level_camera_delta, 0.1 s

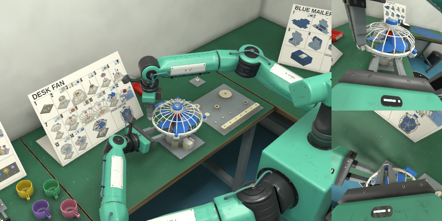R -48 1028 1174, 0 100 0, 5 0 100, 10. L -12 1068 1102, 72 26 64, 67 -1 -75, 39. Base. Camera 1168, 1 65 76, 100 -1 0

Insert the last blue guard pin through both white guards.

R500501501500500500512 L500500500501501501505 B500500500
